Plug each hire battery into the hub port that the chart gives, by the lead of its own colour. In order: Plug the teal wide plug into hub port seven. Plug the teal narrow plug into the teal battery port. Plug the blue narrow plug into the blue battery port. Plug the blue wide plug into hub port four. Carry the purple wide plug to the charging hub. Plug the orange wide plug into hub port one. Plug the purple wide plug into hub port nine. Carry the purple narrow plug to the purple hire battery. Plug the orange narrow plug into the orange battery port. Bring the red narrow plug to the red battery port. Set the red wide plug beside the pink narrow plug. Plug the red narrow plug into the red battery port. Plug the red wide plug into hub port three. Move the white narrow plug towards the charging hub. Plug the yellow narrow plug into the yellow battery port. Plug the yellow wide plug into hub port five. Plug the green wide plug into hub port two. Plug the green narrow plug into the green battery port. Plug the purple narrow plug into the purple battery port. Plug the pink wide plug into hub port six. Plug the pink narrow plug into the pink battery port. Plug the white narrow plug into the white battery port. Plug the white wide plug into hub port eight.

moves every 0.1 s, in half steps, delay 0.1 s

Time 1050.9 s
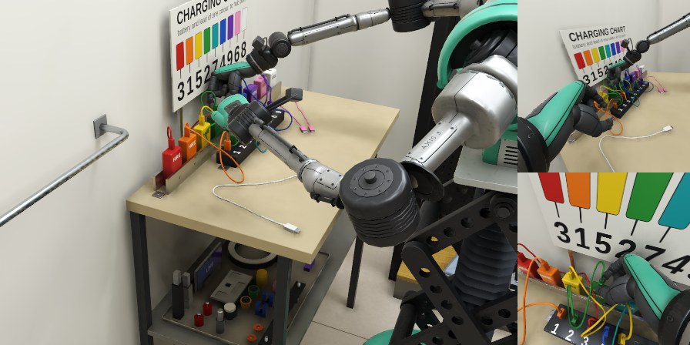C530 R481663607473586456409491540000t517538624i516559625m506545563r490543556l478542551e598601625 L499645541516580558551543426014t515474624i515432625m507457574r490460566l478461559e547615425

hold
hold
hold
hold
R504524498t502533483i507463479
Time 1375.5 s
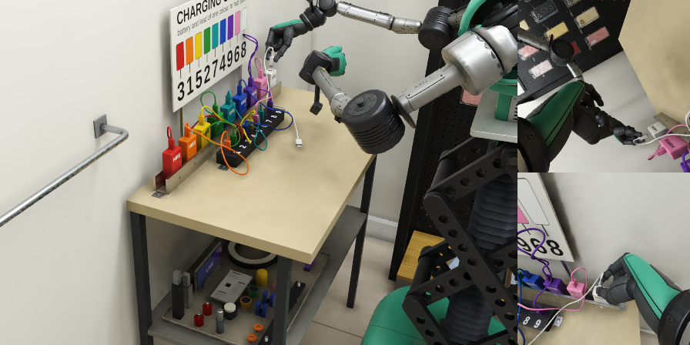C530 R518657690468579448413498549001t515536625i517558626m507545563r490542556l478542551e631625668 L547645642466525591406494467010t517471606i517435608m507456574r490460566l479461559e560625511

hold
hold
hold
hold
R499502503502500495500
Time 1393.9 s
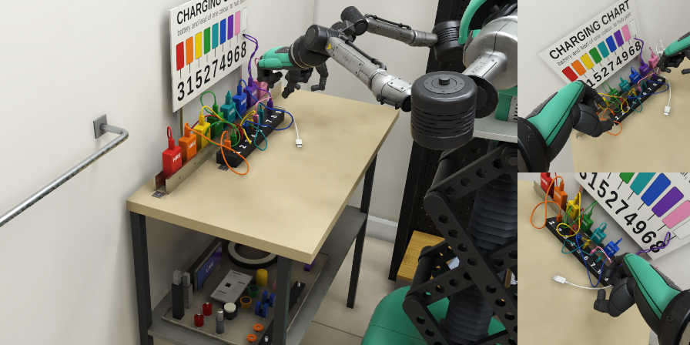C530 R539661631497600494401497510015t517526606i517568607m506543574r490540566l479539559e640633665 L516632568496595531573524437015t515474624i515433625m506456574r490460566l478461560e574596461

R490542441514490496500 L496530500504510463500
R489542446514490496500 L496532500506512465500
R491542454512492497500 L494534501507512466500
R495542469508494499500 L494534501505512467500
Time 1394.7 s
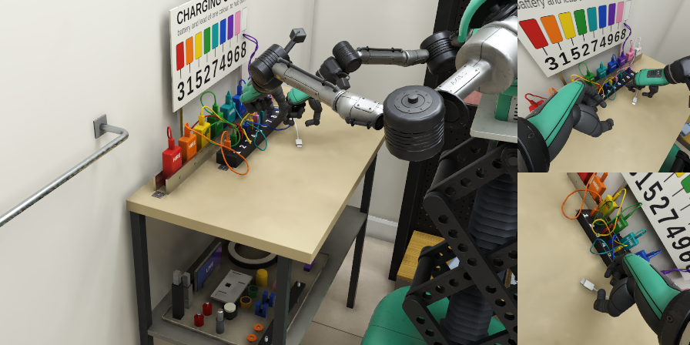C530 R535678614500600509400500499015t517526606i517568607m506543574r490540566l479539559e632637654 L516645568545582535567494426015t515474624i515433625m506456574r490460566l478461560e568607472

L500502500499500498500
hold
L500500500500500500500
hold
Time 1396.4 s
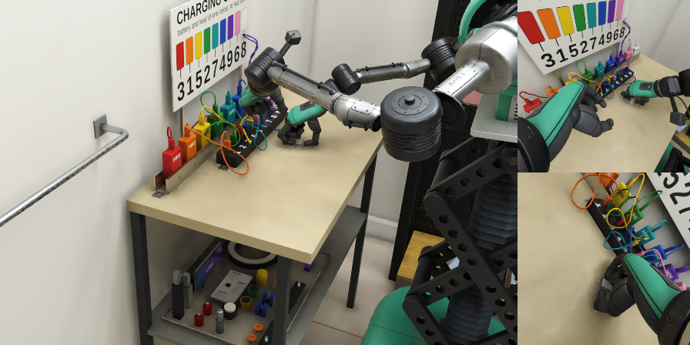C530 R535691611500599510400500501014t517526606i517567607m506543574r490540566l479539559e633640650 L516646568548581534566492426015t515474624i515433625m506456574r490460566l478461560e567608473

R501502497501500502500i500500501
R501504497500500504500
R502504499500500504500
hold
hold
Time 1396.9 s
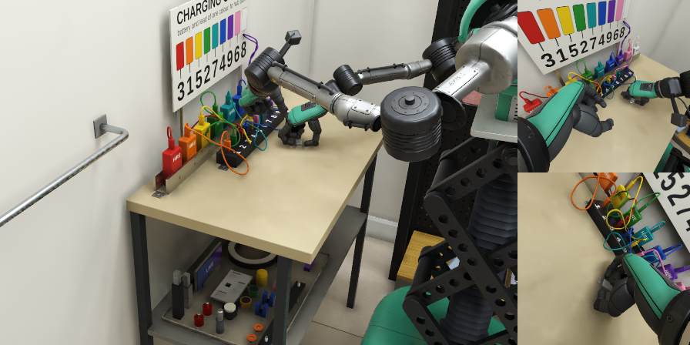C530 R535691610497599510400497501014t517526606i517567607m506543574r490540566l479539559e634641650 L516646568548581534566492426015t515474624i515433625m506456574r490460566l478461560e567608473

Rt500503501i500498501
Rt500505500i500495500
hold
Ri501495500
Ri501496500
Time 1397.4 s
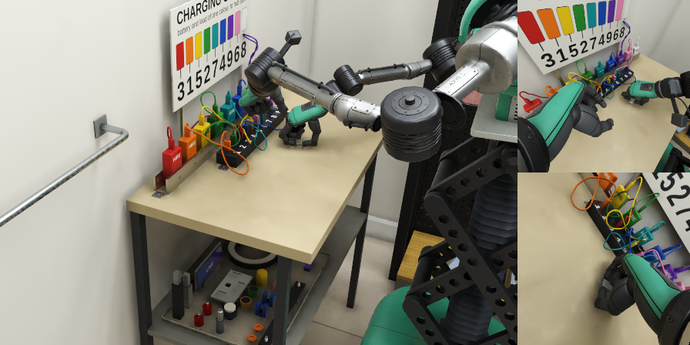C530 R535691610497599510400497501008t517530606i518564607m506543574r490540566l479539559e634641650 L516646568548581534566492426015t515474624i515433625m506456574r490460566l478461560e567608473

Rt501501501i501496501
Rt500502501i500496501
Rt501500500i500499500
Rt501502498i500498498m500500498r500500498l500500498
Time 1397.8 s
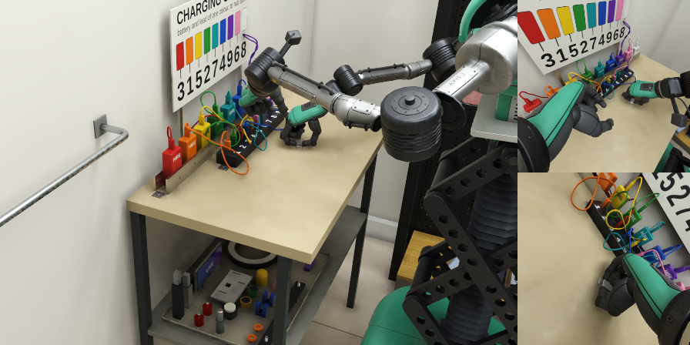C530 R535691610497599510400497501005t517531606i519560608m506543574r490540566l479539559e634641650 L516646568548581534566492426015t515474624i515433625m506456574r490460566l478461560e567608473

Rt501503498i500497498m500500497r500500497l501500497
R500502500t500504499i500496499m500500497r500500497
R500494500m500500497r500500497l501501497
R501488502m500500497r500500497
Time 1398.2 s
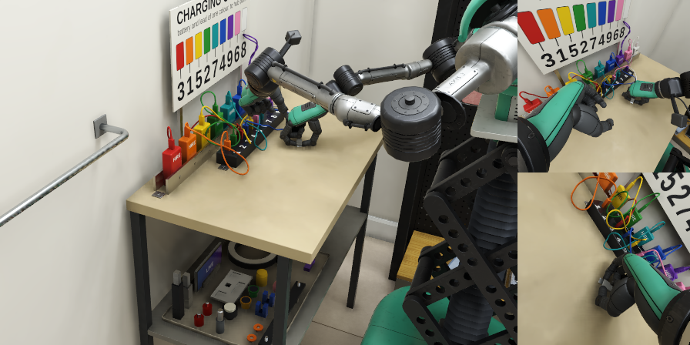C530 R535691610497599510400497501004t518533606i518560607m506543571r490540563l479539557e634641650 L516646568548581534566492426015t515474624i515433625m506456574r490460566l478461560e567608473

R501482502t500504498i501494498m500500497r500500497l500500498
R500480500m500500497r500500497l500500498
R500480500
R500480500m500500497r500501498l500501498
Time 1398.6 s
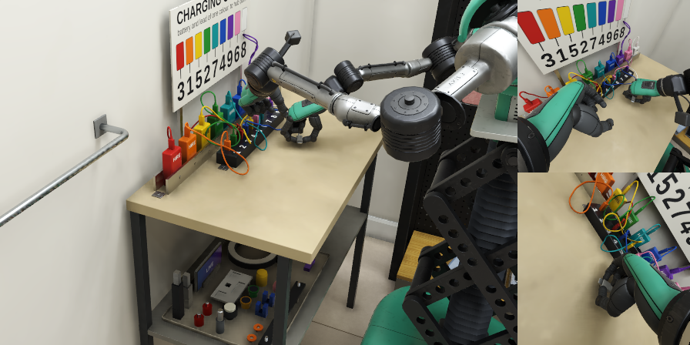C530 R535687610497599510400497501004t517533606i518560608m507544567r490540559l479540554e634640650 L516646568548581534566492426015t515474624i515433625m506456574r490460566l478461560e567608473

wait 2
Rm500501498r499501498l500501499
hold
R500498500
Rm500501499r500502499
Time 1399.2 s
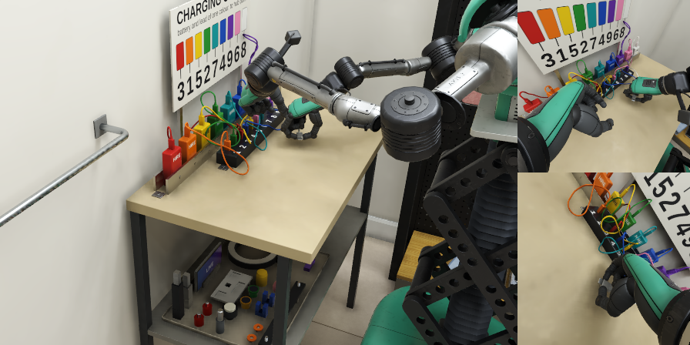C530 R535685610497599510400497501004t517533606i518560608m507544564r490541557l478541552e633640651 L516646568548581534566492426015t515474624i515433625m506456574r490460566l478461560e567608473

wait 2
R502492499502496504500t500505498i501494497
R504480500503490507500
R504466500506484513500
R504456500505478517500
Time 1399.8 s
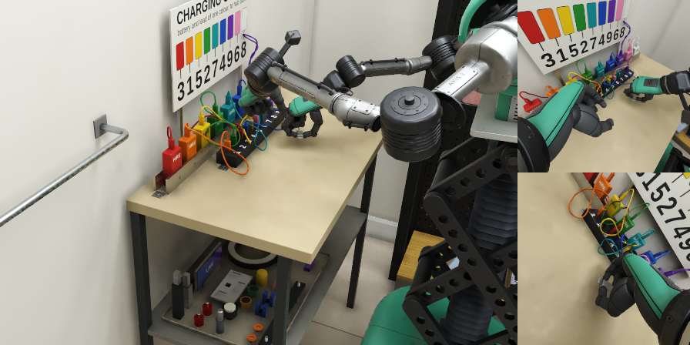C530 R535683610494599511400495498005t517533606i518559608m507545562r490543556l478542551e634640652 L516646568548581534566492426015t515474624i515433625m506456574r490460566l478461560e567608473

R507456501507472521500e520484541
R507460501510470522500e523482542 Le499492498
R507470501510470524500e527484536
R506476499509470525500
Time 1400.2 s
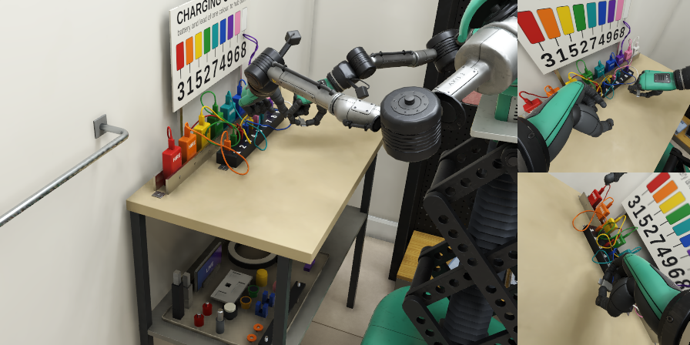C530 R536674611478596514404481479005t517533607i518559608m507545562r490543556l478542551e638637660 L516646568548581534566492426015t515474624i515433625m506456574r490460566l478461560e567607472

R508482499508470523500
R508480499508470523500
R507482501510470524500
R507482501510470524500
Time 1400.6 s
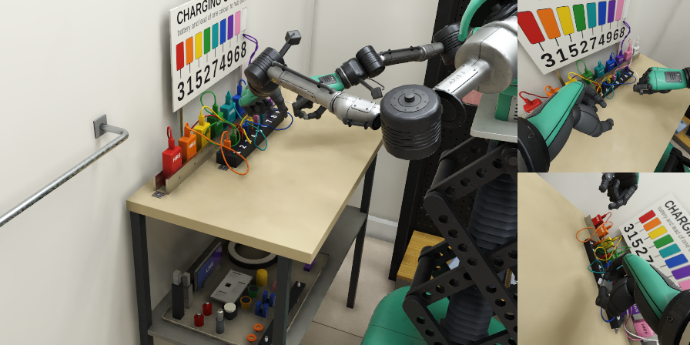C530 R537670610461591514414469459005t517533607i518559608m507545562r490543556l478542551e644634666 L516646568548581534566492426015t515474624i515433625m506456574r490460566l478461560e567607472

R506482499508470523500
R506480499508470523500
R505482502509470525500
R505482502510470524500
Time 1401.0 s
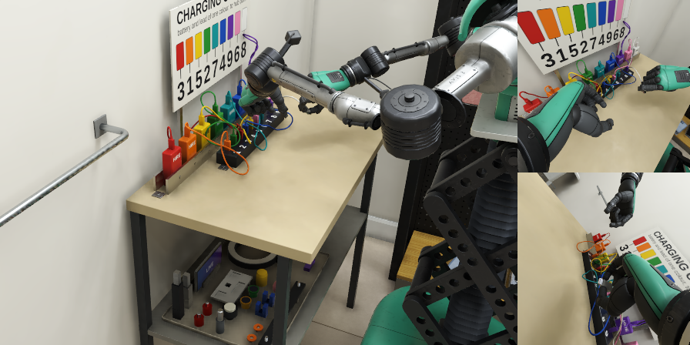C530 R537665610441580509434458437005t517533607i518559608m507545562r490543556l478542551e648629672 L516646568548581534566492426015t515474624i515433625m506456574r490460566l478461560e567607472

R505484502510468524500
R503484503508468523500 L501498502
R502490504508470523500 L501498508
R502492504510470524500 L504498518498500501500
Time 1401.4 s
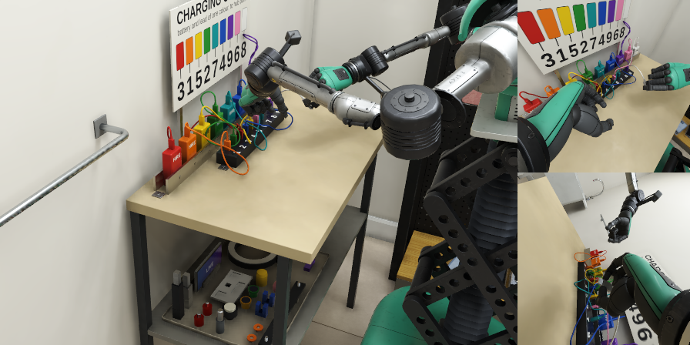C530 R538661610427568499458454422005t517533607i518559608m507545562r490543556l478542551e650622678 L516645568548581534567492426015t515474624i515433625m506456574r490460566l478461560e567607472

R502496504510470524500 L505498533497500503500
R500496504510470522500 L507496547495502504500
R497498503510468522500 L509494555495502504500
R497498503509468525500 L510494559495500504500
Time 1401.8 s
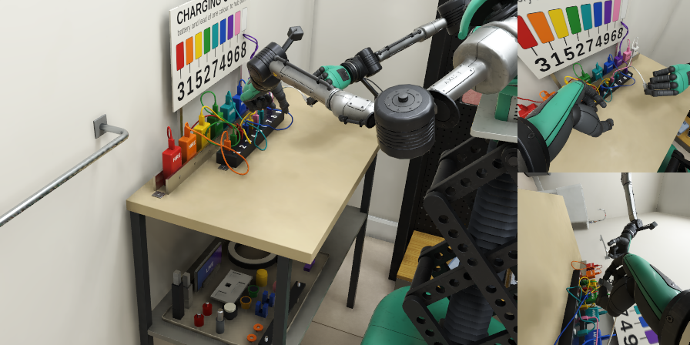C530 R538659610418555486485455412005t517533607i518559608m507545562r490543556l478542551e647616681 L517645574547582532566492425015t515474624i515433625m506456574r490460566l478461560e565608476

R497498503509470525500 L510494559495500504500
R497496503510470522500 L510496559495502504500
R497496503510468522500 L510494559495502504500
R497498503510470524500 L510494559495500504500
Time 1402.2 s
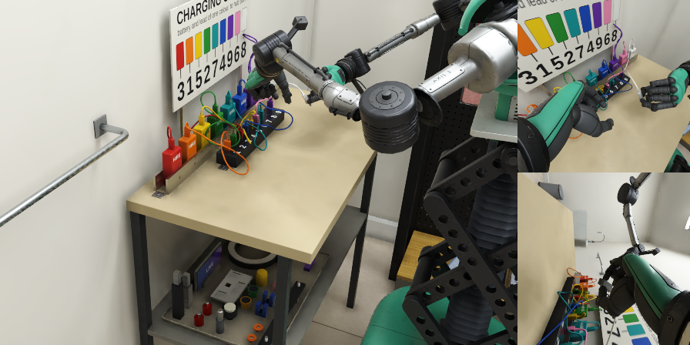C530 R537659610414543472509460409005t517533607i518559608m507545562r490543556l478542551e643614681 L519644585545584530566491425015t515474624i515433625m506456574r490460566l478461560e560610484

R497498503510470524500 L511496556495500504500
R497496503510470522500 L513500551497500503500
R495496502510470522500i502493496 L516504541499500503500
R495496502510470524500 L518510531499500503500
